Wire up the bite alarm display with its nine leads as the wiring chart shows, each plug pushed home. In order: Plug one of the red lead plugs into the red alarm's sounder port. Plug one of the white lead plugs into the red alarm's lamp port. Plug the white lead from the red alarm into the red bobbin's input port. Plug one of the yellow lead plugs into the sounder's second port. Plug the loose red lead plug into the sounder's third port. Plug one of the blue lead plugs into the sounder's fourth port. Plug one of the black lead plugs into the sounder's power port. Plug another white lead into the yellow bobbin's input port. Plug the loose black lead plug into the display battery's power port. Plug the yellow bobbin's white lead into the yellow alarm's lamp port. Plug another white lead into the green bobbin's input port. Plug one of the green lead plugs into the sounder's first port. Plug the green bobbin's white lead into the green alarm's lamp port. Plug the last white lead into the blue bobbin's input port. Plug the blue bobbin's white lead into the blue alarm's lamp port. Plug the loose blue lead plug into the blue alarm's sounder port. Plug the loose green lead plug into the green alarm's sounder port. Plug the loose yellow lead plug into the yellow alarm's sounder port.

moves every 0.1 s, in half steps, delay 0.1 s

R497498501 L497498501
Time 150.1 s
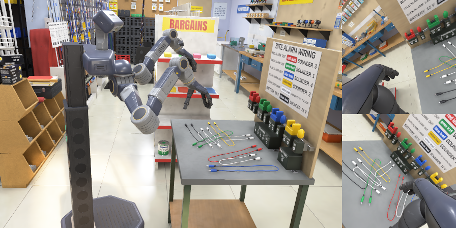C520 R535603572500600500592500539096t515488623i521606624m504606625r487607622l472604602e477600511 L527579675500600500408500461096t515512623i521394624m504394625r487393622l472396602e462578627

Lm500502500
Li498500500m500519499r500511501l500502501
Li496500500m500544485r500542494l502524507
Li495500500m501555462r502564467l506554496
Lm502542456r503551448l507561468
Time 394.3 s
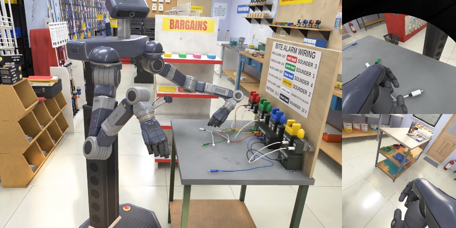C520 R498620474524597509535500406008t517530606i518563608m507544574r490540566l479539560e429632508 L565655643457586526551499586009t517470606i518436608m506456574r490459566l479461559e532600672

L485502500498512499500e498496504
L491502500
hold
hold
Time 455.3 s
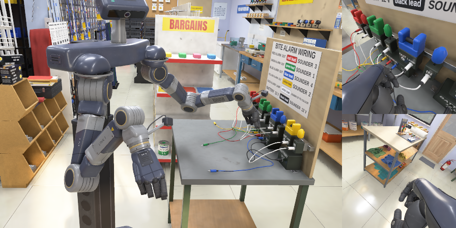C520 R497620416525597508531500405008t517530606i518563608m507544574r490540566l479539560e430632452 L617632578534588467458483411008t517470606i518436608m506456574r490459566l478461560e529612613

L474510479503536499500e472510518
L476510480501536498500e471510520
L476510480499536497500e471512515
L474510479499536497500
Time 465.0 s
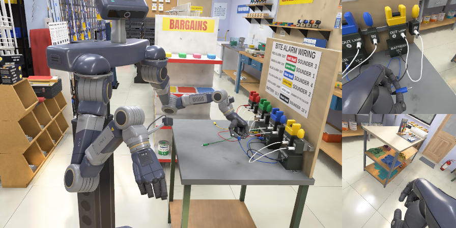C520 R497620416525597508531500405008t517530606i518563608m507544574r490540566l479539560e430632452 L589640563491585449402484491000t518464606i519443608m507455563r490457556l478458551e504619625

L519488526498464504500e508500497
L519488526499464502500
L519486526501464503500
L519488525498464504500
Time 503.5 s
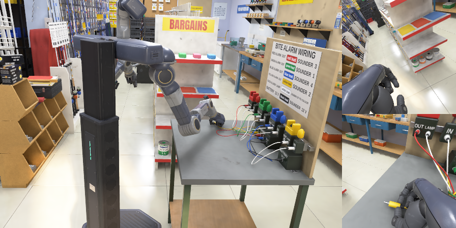C520 R580666675492587549599500516001t518534606i519556608m507544567r490540559l479540554e528630572 L446621720526597501506500400008t517470606i518436608m506456574r490460566l479461559e389629664

R499468497m500501500r499501500l500501500
R498468499m500500501r499501501e513492500
R499480497m500500502l500500501
R499492497
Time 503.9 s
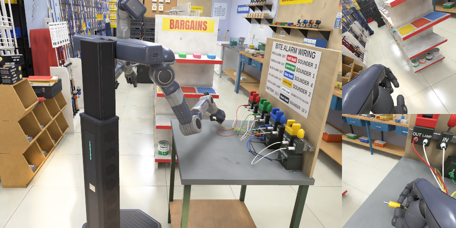C520 R580660675492587549599500516001t518534606i519556608m507544566r490541559l478541554e529629572 L445621720526597501506500400008t517470606i518436608m506456574r490460566l479461559e389629664

hold
hold
R501490489501504498500t500505498i501495497r500500501
R503480479501508498500t500508496i501492495m500500499r500500499
R503466466501516498500t501510496i502491495m500500497r500501498l501501498
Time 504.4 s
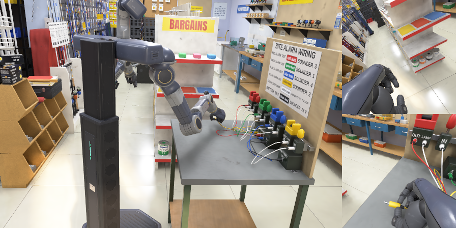C520 R580658674493587550599499515001t518534606i519556608m507544568r490542560l478540554e529629571 L446621720526597501506500400008t517470606i518436608m506456574r490460566l479461559e389629664

R501454454500522496500i502491495
R501446441501526494500t501510495i502490495m500500497r500501497
R503442431499532493500t501512493i501488493m500501498l500500498
R508450422499534493500t502514492i502486492r500501498
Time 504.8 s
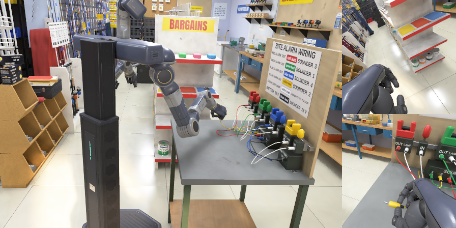C520 R582649664504586551600496499000t518535606i519556608m507544565r490542558l479541553e525631568 L446621720526597501506500400008t517470606i518436608m506456574r490460566l479461559e389629664

R512460417499532493500t502516491i502485490m500501499e478510481
R515470412499532493500t503518489i500483488l500501500e476510480
R514476407497534492500t503520487i503482486
R515478406496534494500i504482487
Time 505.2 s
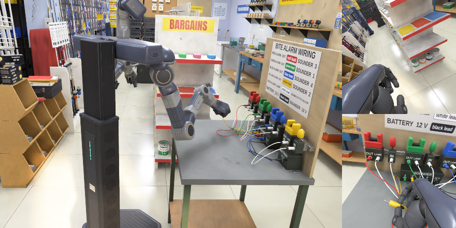C520 R585639646521586547596491474000t518535606i519556608m507545563r490543556l478541551e519634564 L446621720526597501506500400008t517470606i518436608m506456574r490460566l479461559e389629664

R515480406496534494500t502519488
R516482408496534494500
R516480408496534494500
R517480406494532493500t502517489i504483488
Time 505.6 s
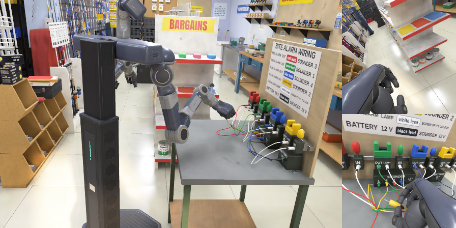C520 R589635626536585538586485451000t518536606i519556608m507545563r490543556l478542551e512637562 L446621720526597501506500400008t517470606i518436608m506456574r490460566l479461559e389629664

R516482408494532495500t501514492i503486491m500500499l500500499
R514484418495530496500r500500499
R510484432495526496500t501512494i503488493e502500492
R508488451496518498500t501510495i502490494
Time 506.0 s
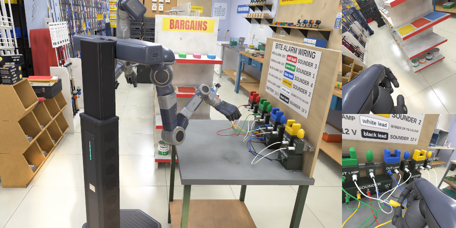C520 R593631606547585525571480433000t518535606i519556608m507545562r490543556l478542551e508638561 L446621720526597501506500400008t517470606i518436608m506456574r490460566l479461559e389629664

R506492468498510499500t501509495i502491494
R503498484498506499500
hold
R498498499
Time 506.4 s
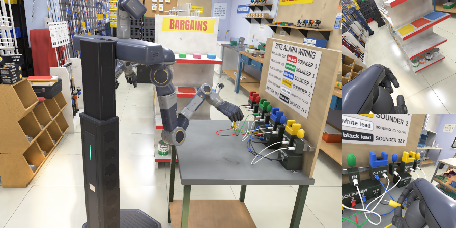C520 R595629598550584518564478426000t518535606i519556608m507545562r490543555l478542550e508637560 L446621720526597501506500400008t517470606i518436608m506456574r490460566l479461559e389629664

hold
hold
R502500492500502500500
R506498483501506498500
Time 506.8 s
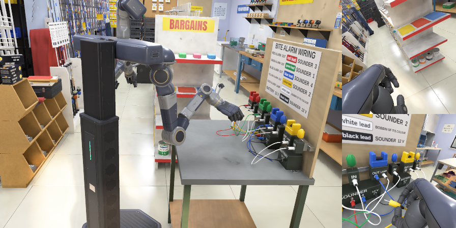C520 R595629598550584518564478426000t518535606i519556608m507545562r490543555l478542550e509637560 L446621720526597501506500400008t517470606i518436608m506456574r490460566l479461559e389629664

R514498471499510497500
R519498460496516498500
R524498449496520498500
R526498444497522496500
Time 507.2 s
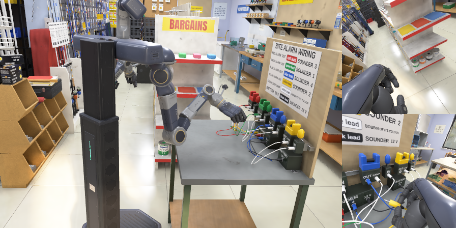C520 R598629591553584512556476421000t518535606i519556608m507545562r490543555l478542550e509637560 L446621720526597501506500400008t517470606i518436608m506456574r490460566l479461559e389629664

R528496440495522496500
R528496440495522497500
R528496440496524498500
R528498440496524498500e529490489
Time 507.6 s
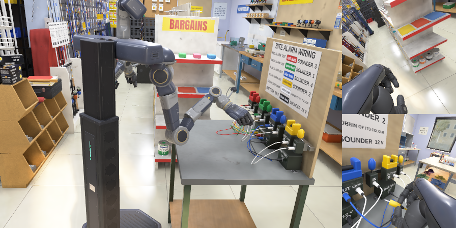C520 R605628577556583500541472413000t518535606i519556608m507545562r490543555l478542550e513636559 L446621720526597501506500400008t517470606i518436608m506456574r490460566l479461559e389629664

R528498440495522497500
R530498441495522497500
R530500446495522497500
R533502449496522500500
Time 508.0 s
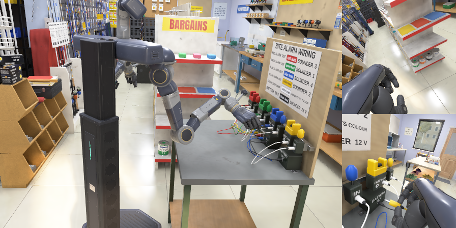C520 R612628564556582487525468409000t518535606i519556608m507545562r490543555l478542550e518634557 L446621720526597501506500400008t517470606i518436608m506456574r490460566l479461559e389629664

R536508455496522500500
R537512462496520498500
R538516471496516498500
R538518480496510498500
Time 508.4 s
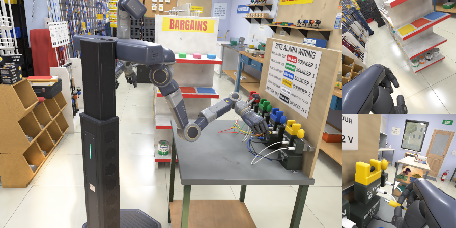C520 R620631554553581476510465407000t518535606i519556608m507545562r490543555l478542550e526631557 L446621720526597502506500400008t517470606i518436608m506456574r490460566l479461559e389629664

R535520487498506499500
R528518493500504500500
R520512496
R510508498
